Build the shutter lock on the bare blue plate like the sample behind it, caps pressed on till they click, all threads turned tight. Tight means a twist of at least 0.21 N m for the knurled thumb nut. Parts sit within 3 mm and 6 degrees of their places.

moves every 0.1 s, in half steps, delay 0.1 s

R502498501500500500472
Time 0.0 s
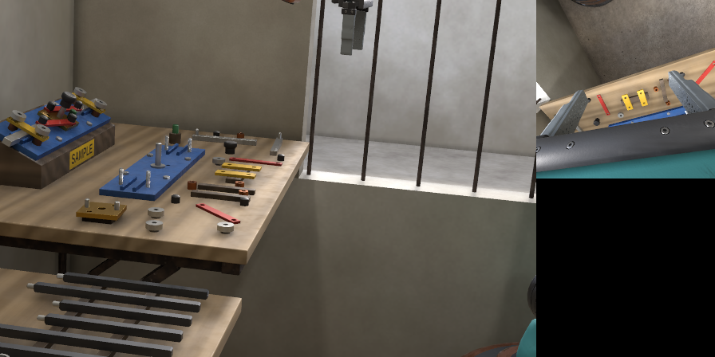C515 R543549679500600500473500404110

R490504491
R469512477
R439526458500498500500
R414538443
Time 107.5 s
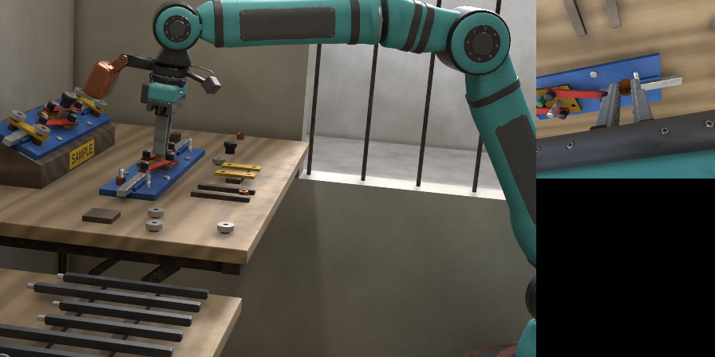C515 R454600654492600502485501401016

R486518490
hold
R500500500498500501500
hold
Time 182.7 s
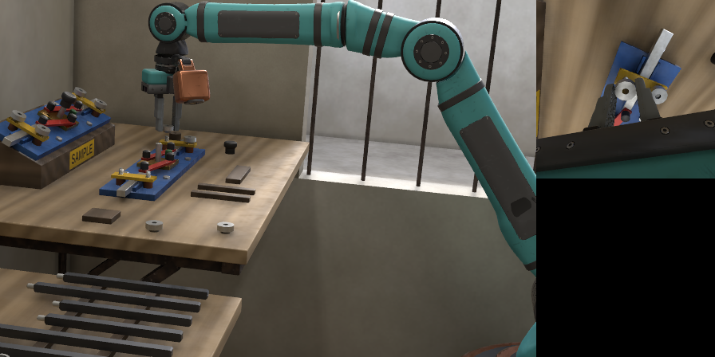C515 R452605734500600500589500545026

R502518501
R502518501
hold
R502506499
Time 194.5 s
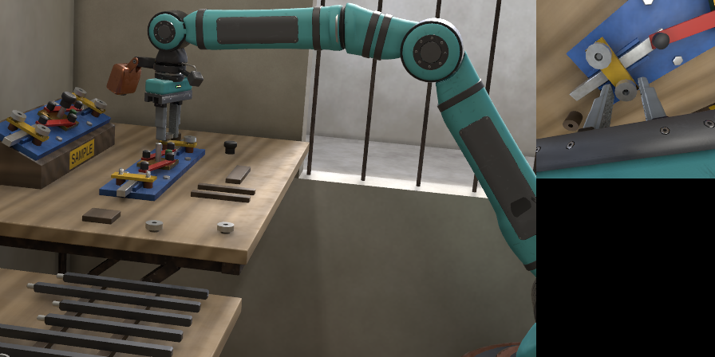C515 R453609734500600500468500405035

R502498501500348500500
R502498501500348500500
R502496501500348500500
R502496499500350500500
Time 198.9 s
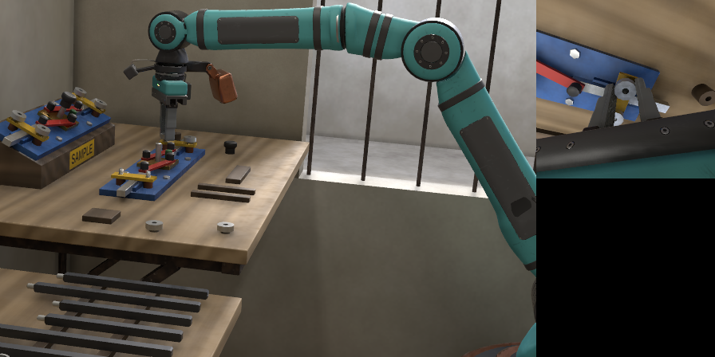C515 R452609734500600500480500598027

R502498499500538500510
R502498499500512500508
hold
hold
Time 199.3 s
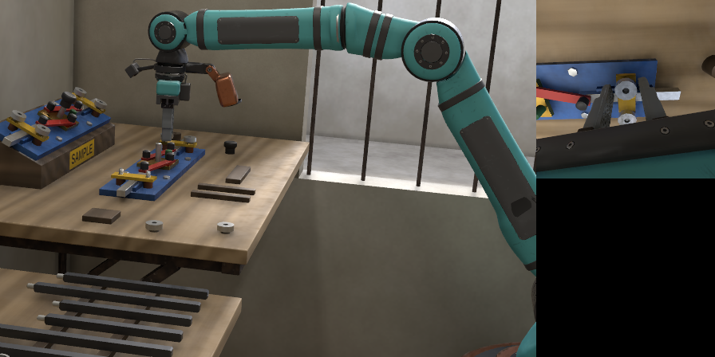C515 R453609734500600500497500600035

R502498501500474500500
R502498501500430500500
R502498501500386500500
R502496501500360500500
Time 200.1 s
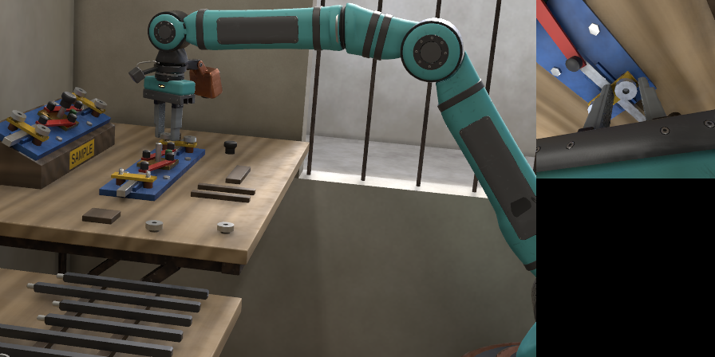C515 R452609734500600500409501542035

R502498499499348502500
R502496501499350502500
R502496501501350502500
R502498501501350502500
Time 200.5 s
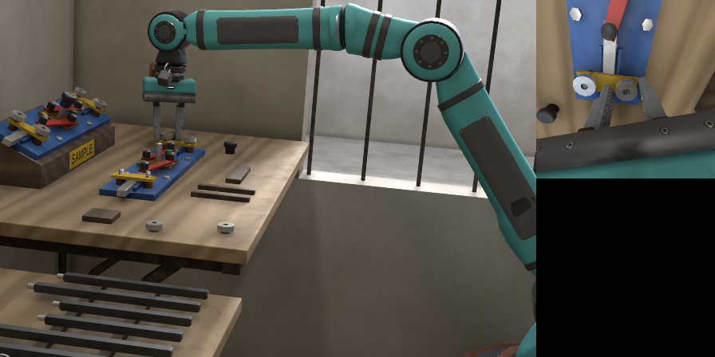C515 R452609734500600500408500461035

R502498501501348502500
R502498501500348500500
R502496501500348500500
R502496499500348500500
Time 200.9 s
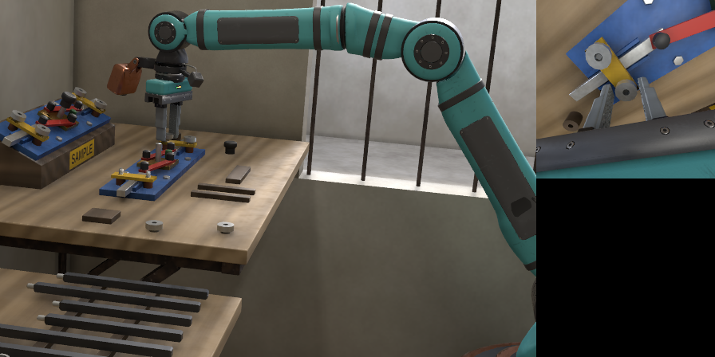C515 R452609734500600500468500405035

R502496499500350500500
R502496499500350500500
R502498501500350500500
R502498501500348500500
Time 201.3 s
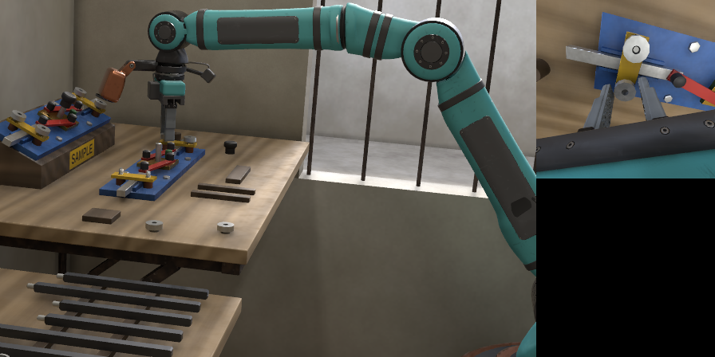C515 R453609734500600501549500413035

R502498501500348500500
R502496501500348500500
R502498501498350499500
R502498501498350499500
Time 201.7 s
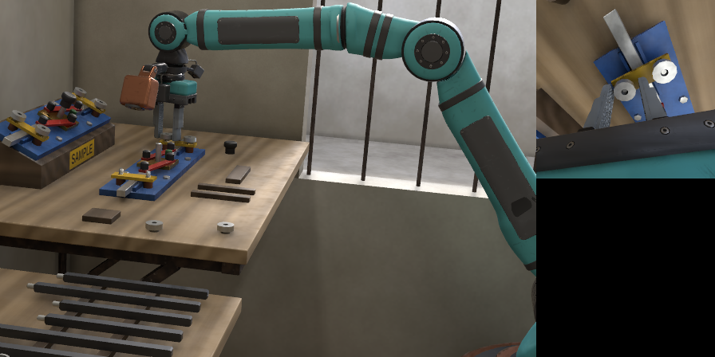C515 R453609734500600501598500478035

R502498501500350500500
R500496500500348500500
R502496499500374500500
R502496499500418500500
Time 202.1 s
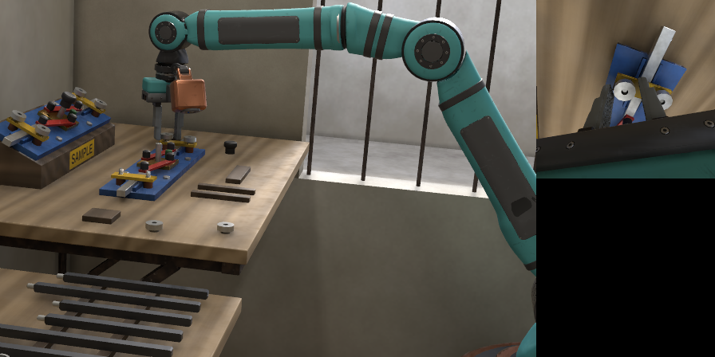C515 R452609734499600500583501556035

R502498501
hold
hold
hold
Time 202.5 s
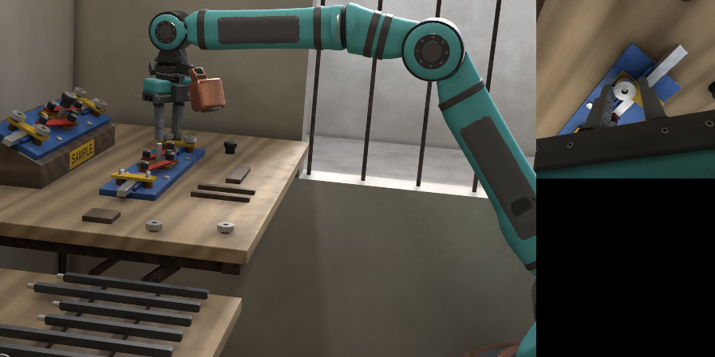C515 R452609734500600500572501569035

R502498499500546500465
R502498499500592500500
R502498501501634498500
R502498501500648500500
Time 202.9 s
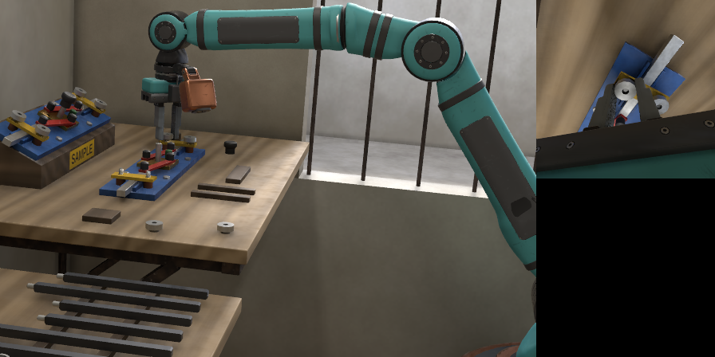C515 R452609734500600500592500539026

R502498501500652500500
R504498501500652500500
R504496501500652500500
R504496501500652500500
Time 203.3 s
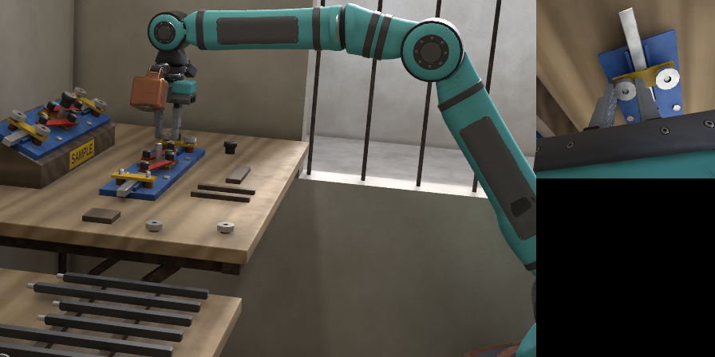C515 R452609734500600500590500457026

R504496501500652500500
R504496499500650500500
R504496499500650500500
R504496499500650500500
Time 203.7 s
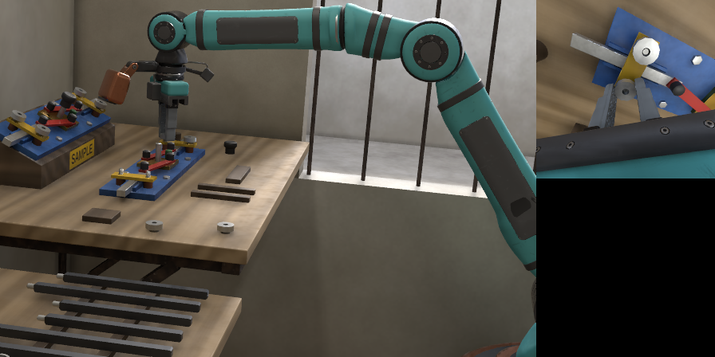C515 R452609734500600500528500404025

R502496499500652500500
R502496501500652500500
R502496501500652500500
R502496501500652500500
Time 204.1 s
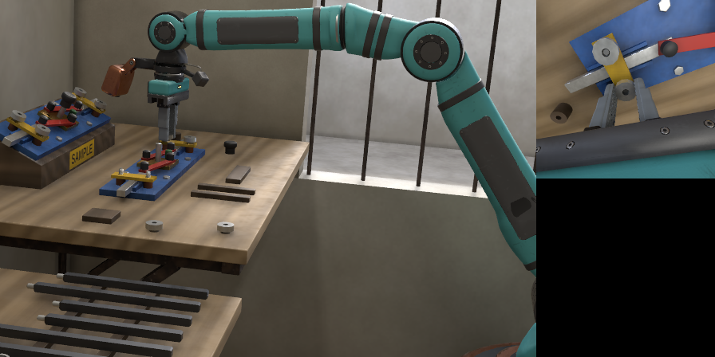C515 R452609734500600500448500415025

R502496501500652500500
R502496501500650500500
R502496501500650500500
R504496501500650500500
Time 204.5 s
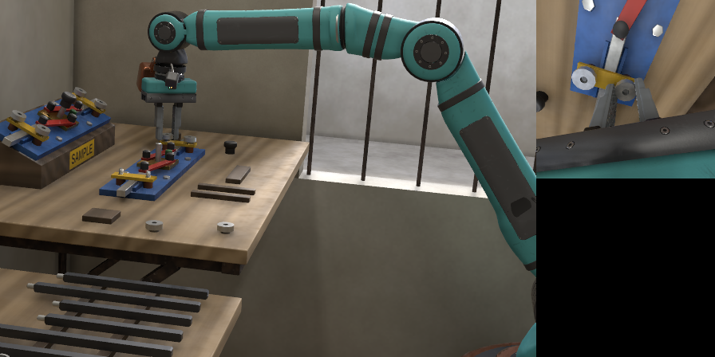C515 R452609734500600500402500482025

R504496501500652500500
R504496501500652500500
R504496501500652500500
R504496501500652500500
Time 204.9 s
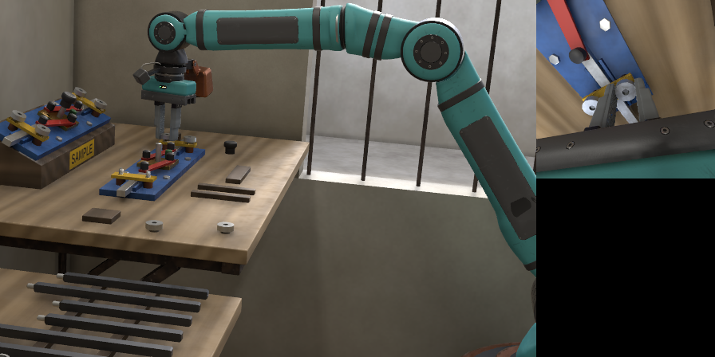C515 R452609734500600500421500561025

R504496499500652500500
R504496499500644500500
R504496499500604500500
R504498499500558500510
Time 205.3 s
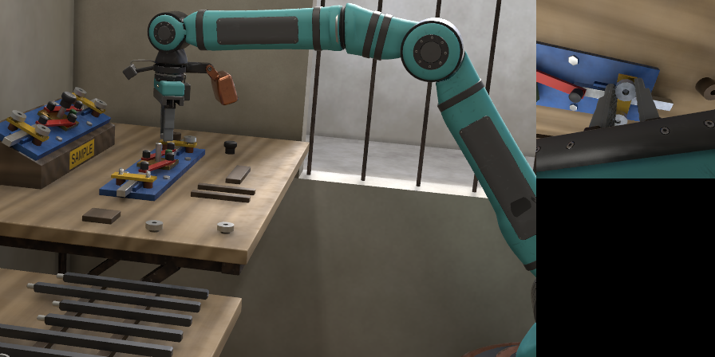C515 R452609734500600500487500599025

hold
hold
hold
R502498501498492499500
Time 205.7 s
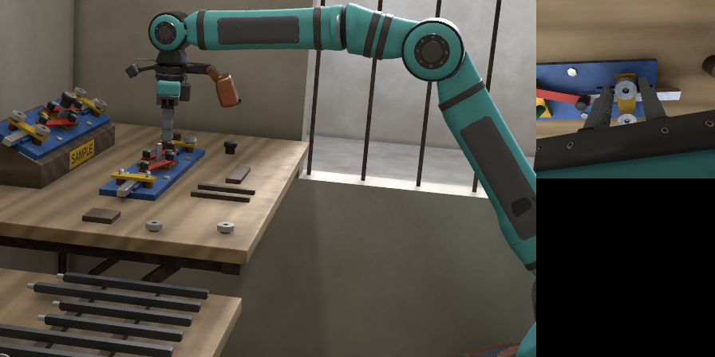C515 R453609734500600500497500600035

R502496501500454500500
R502496501500408500500
R502498501500372500500
R502498501500354500500
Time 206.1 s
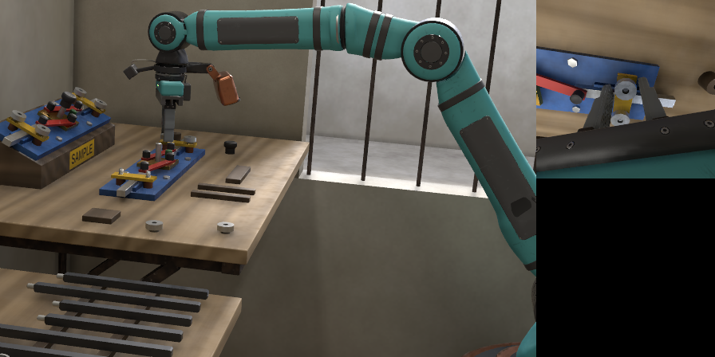C515 R453609734500600500460500592035

R502498501500350500500
R502496499500348500500
R502496499499348502500
R502498499499348502500
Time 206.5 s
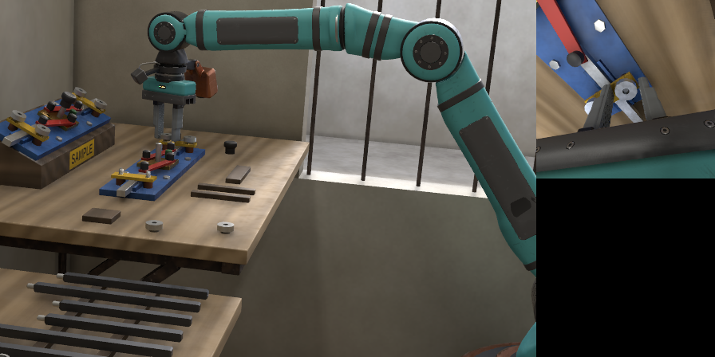C515 R453609734501600500405501532035

R502498501499350502500
R502498501501350502500
R502496501501350502500
R502496499501348502500
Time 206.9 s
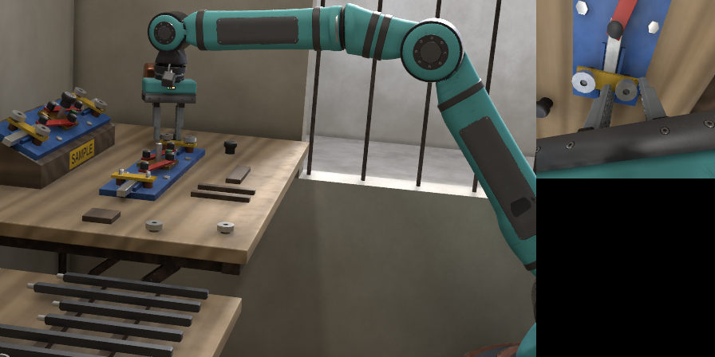C515 R452609734500600500413500451035

R502496499500348500500
R502498501500348500500
R502498501500350500500
R502498501499350502500
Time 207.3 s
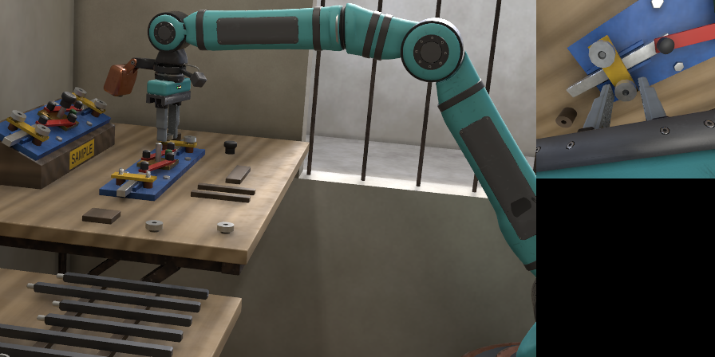C515 R452609734500600500478500402035

R502496501499350502500
R502496501500348500500
R502498501500348500500
R502498501500348500500
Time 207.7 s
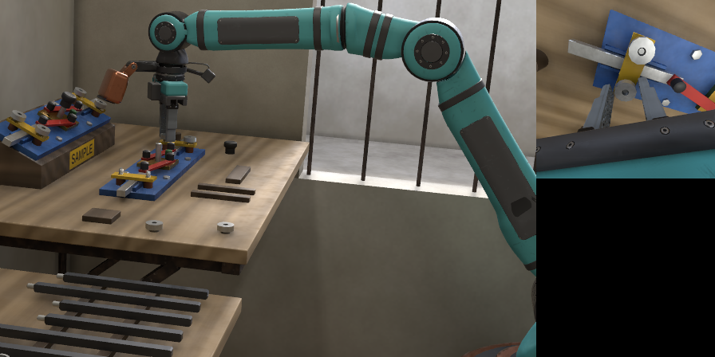C515 R453609734500600500558500418035

R502498499500348500500
R502496501500350500500
R502496499500350500500
R500496500500350500500
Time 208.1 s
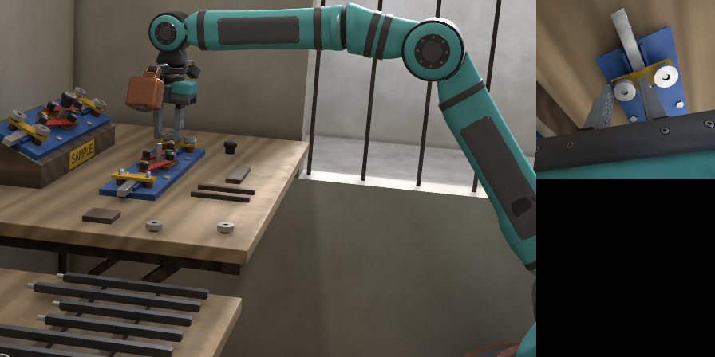C515 R453609734500600500599500488035

R502498501500348500500
R502498501500356500500
R502498501501394498500
hold
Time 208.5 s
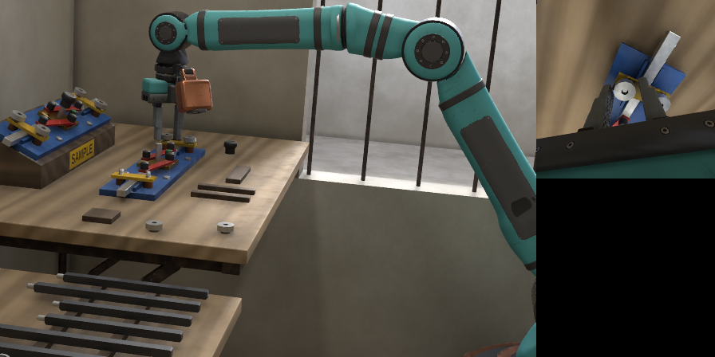C515 R453609734499600500578501562035

hold
hold
R502496499500500500500
hold
R502498499500524500465
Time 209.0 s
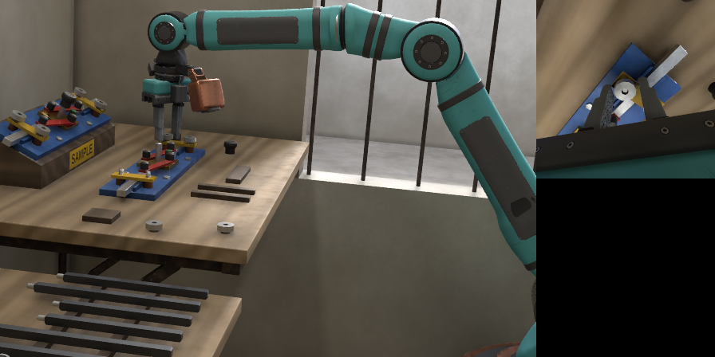C515 R452609734500600500572500569035

R502498501500566500500
R502498501500608500500
R502498501500634500500
R502498501500644500500
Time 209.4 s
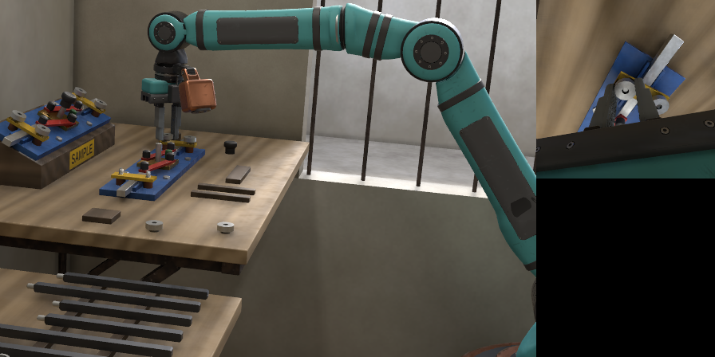C515 R452609734500600500592500540025

R502498501500646500500
R504498501500646500500
R504498501500644500500
R504498501500644500500
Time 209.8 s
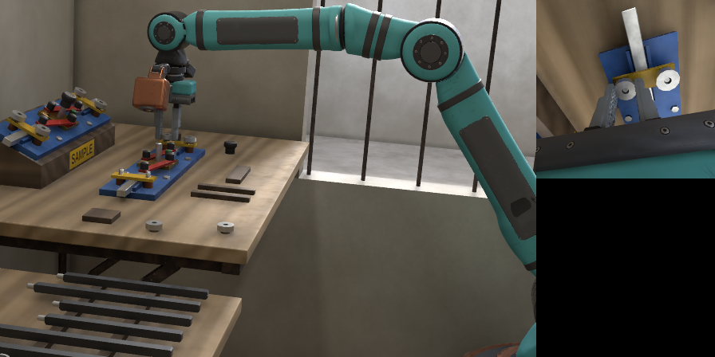C515 R452609734500600500592500461025

R504498501500644500500
R504498501500646500500
R504498501500646500500
R504498499500646500500
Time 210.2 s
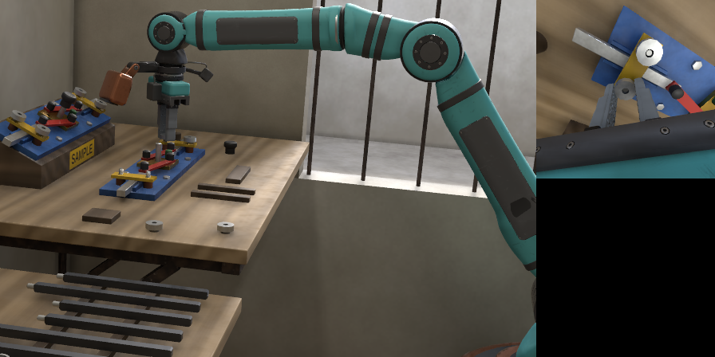C515 R452609734500600500536500407025

R506498500500644500500
R506498500500644500500
R506496500500644500500
R504496499500646500500
